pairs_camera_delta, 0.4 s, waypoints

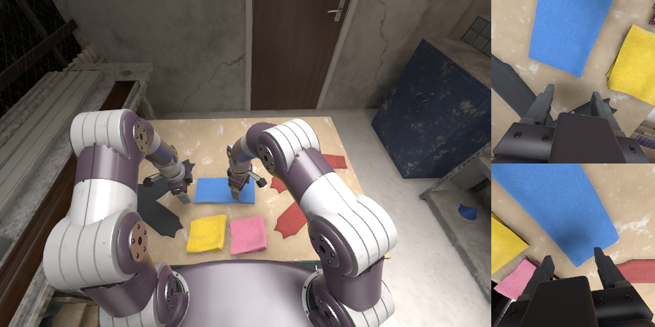R -17 97 812, 0 59 81, 44 -73 53, 71. L -225 108 794, 5 58 81, 19 80 -58, 64. Base. Head 0 52. Camera 1599, 0 -62 -79

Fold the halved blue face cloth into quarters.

R: position x=-31 y=-11 z=+8 rotation rx=-1.2 ry=+15.5 rz=+21.0 | L: position x=-52 y=-2 z=-13 rotation rx=-0.6 ry=-4.7 rz=-9.8 | base forward=+0 left=+0 turn_left=+0.0
